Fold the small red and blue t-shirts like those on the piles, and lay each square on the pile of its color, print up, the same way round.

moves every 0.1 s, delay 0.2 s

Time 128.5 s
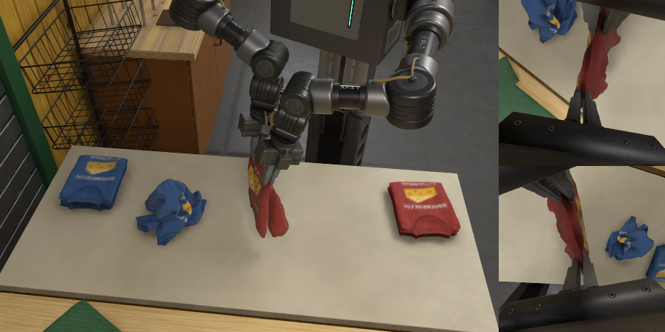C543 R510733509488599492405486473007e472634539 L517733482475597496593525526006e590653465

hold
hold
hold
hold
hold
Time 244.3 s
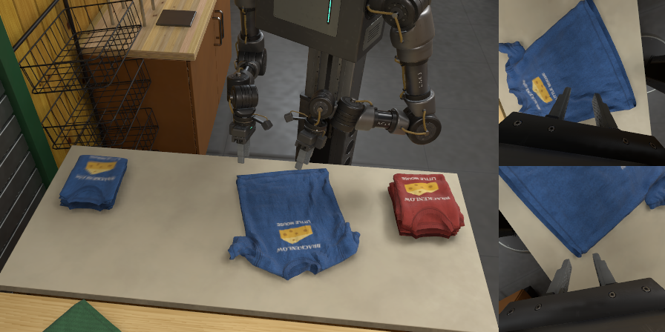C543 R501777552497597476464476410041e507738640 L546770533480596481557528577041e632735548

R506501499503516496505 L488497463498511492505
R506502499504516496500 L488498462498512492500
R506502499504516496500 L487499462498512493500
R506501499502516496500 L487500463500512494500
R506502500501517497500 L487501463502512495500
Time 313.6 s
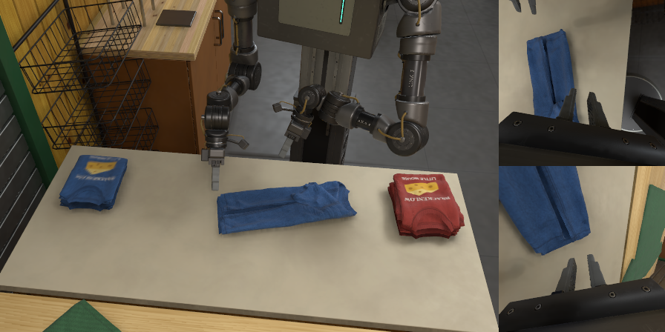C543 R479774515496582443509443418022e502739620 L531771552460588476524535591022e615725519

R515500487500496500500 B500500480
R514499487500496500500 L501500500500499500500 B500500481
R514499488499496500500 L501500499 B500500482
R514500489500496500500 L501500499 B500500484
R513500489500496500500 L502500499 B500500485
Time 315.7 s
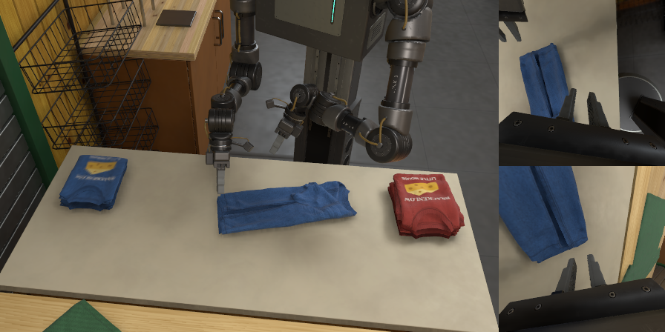C543 R483774511498582442512443419022e502738618 L525771556457588481533535588022e601724510

R502500498 L498500502500501500500 B500500490
R504500497500499500500 L497500503500502500500 B500500487
R505500495500498500500 L497500502 B500500484
R507499494500498500500 L497500502500501500500 B500500482
R510499492500497500500 L498500502500501500500 B500500481
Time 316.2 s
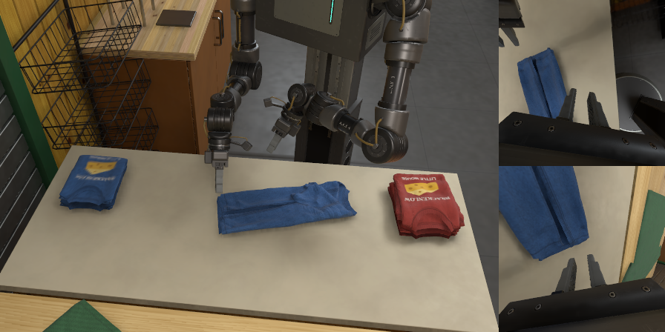C543 R481774513497582443511443418022e502738619 L522772558456588483538535586022e598724509

R512500491500497500500 L499500502500501500500 B500500480
R512500490500496500500 L499499501500501500500 B500500478
R512500489500496500500 B500500478
R513500488500496500500 L499500500 B500500478
R514500488500496500500 B500500479
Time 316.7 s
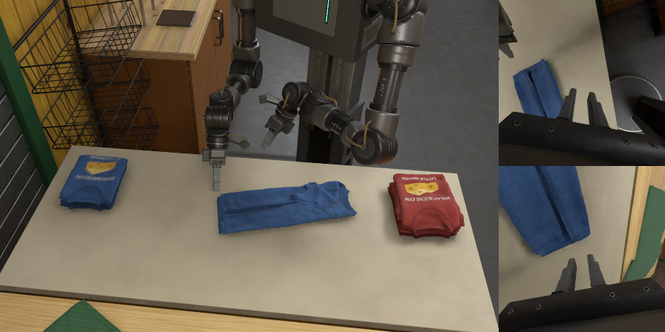C543 R479774515496582443509443418022e503737620 L517771563455588487546535582022e590725508

R514499488500496500500 L500500500 B500500481
R513500489500496500500e504498491 L501500499 B500500483
R513500489500496500500 L502500499 B500500485
R511500490500497500500 L502500499500499500500 B500500487
R509500492500497500500 L502500498 B500500490
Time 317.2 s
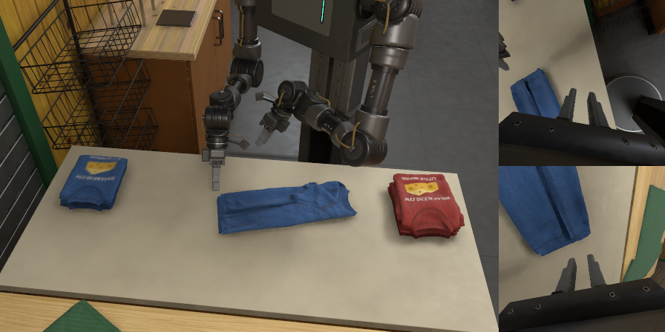C543 R480774515496582443510443418022e504736620 L514772566454588491552535578022e583725507

R508500493 L501500498500499500500 B500500494
R507499494500498500500 L502500498500498500500
R506499495500498500500 L503499497
R505500497 L502499497500499500500
R503500498 L501500499500499500500
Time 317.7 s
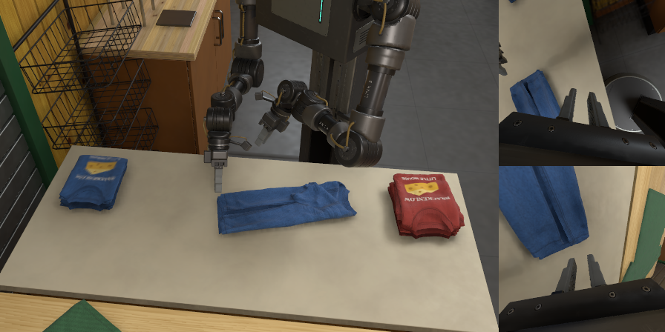C543 R482774513497582443511443418022e504735618 L514771566454588490551535578022e580724505

hold
hold
L500500500
hold
hold
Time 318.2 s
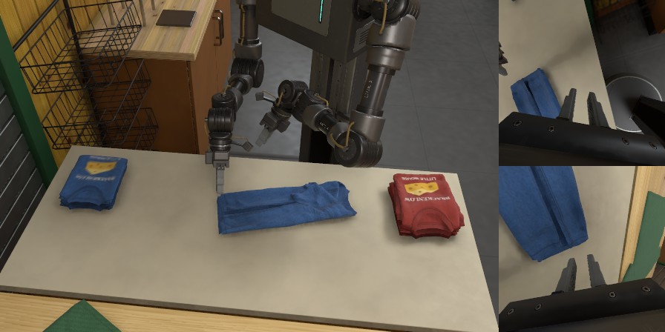C543 R482774512497582443512443418022e504735618 L514771565454588490550535579022e580724504

R499500501501502499500 L500498493500501499500
R498500503502504498503 L500497484500501498503
R497500505503507496500 L502496475500502497500
R497500506503509495506 L501494468499503496505
R496501507504511495500 L501494461499503495500
R495501507505512494500e495499498 L500494457499503495503e536519565
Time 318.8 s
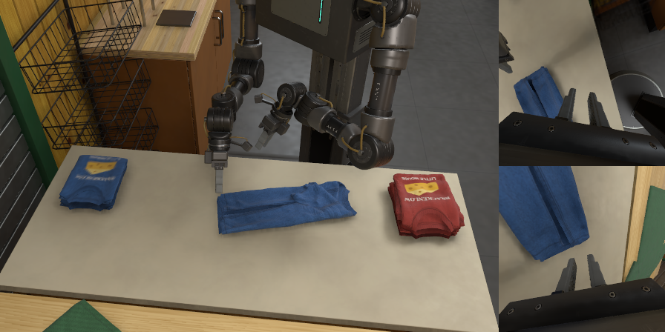C543 R481774513496584446503446416028e505735617 L515770557458590491554533578027e599731515

R494501508505512493500e495499497 L499495456498504494500
R494501508505513493500e496499497 L497496456498504494500
R496501504504509496500e494499498 L498498470499502496500
R498500501502503499503e491499499 L499499487
R500500500501501499505e491500500 L499499495499500500503
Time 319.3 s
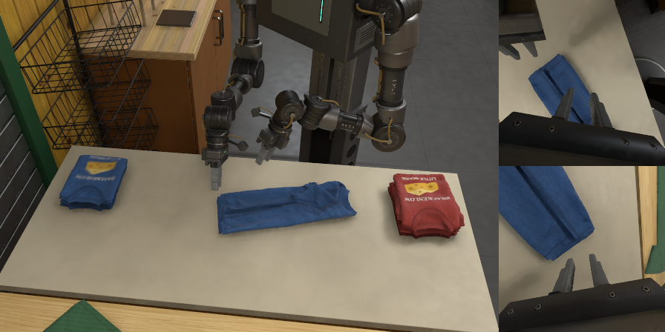C543 R479774517495589454478454414028e503735616 L515768536467594493562527573030e607738545

R500500503502505497500 L498498484499501498500
R498500505504510495500 L497497471499503495500
R497500504503508495500 L498498476
Re496499498 L499499490500501498500
R500500501501501500503 L500500497500500499503
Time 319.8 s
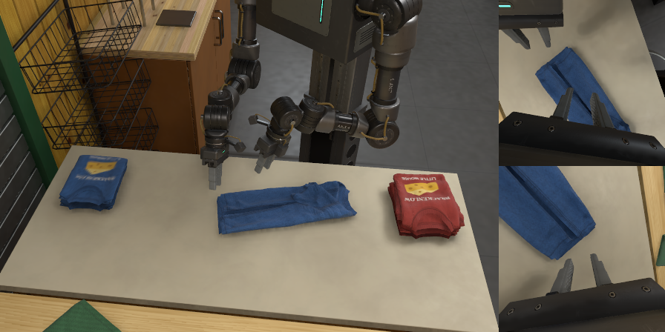C543 R478774519495591458467459415033e502734615 L514767526471596493566525571033e601738547

R500500503502505498500 L499499487499502497500
R499500505504510494500 L498498474499503495500
R498501503504509495500e497498494 L498498478500502496500
Re488498497 L499500491
Re487498499
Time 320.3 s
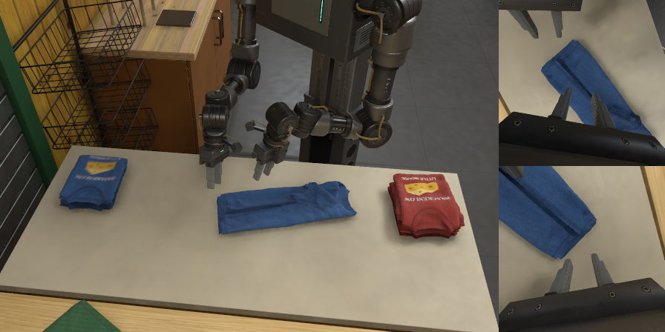C543 R478774520497593463456465417036e500734613 L514766518476597493569521569036e595738545

Re488498498 L500500501
R501499501500500499503e488498497 L500500500499500500503
R500500502501504497500e496498495 L499500490499502498500
R498500503504510495500 L497499478500503495500
R500501503504509495500e506498491 L497499479500503495500
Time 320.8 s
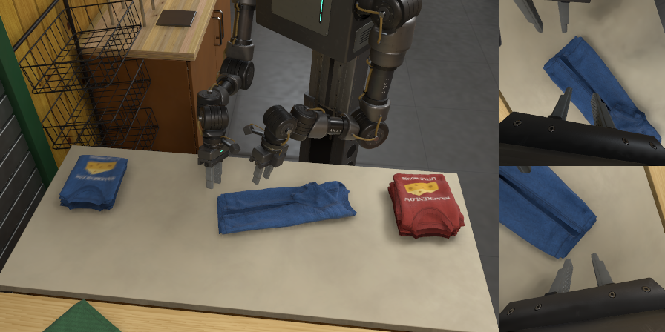C543 R477774520497593464454466418039e494733612 L514767517477597493570521568036e594738544

Re496497493
Re488496495
R500499501500500500500e484495495
Re482494494
Re480494494
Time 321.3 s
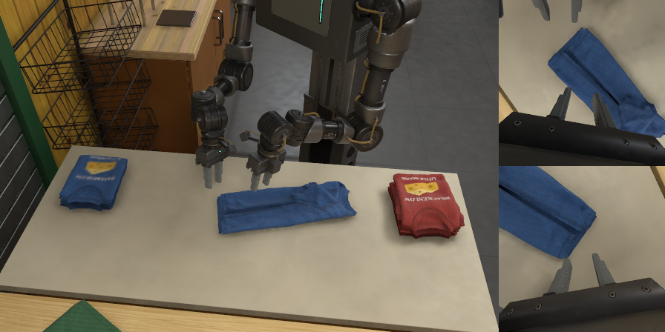C543 R477775521498595468444472422039e491731609 L513766511482598494573517566039e590738541

R499501500502503498503e489494492 L499500493500501499503
R499501502504509495500 L498500484500503496500
R500500502504510494500e508496488 L498500483500503495500
Re494495491 L499499491
R500500500e479493495
